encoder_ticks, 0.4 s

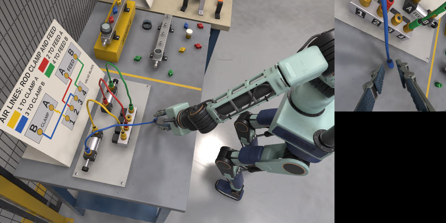R joints -69 38 -19 101 -36 36 -156, 470 368 53, 53 -15 -83, 71 -47 53, 32. Torso joints 329. Camera 276 804 936, 19 -47 -86, -85 -52 10
1267,2482,1836,3196,1644,2459,269,32,329

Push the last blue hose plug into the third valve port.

1281,2509,1832,3195,1632,2423,280,8,329
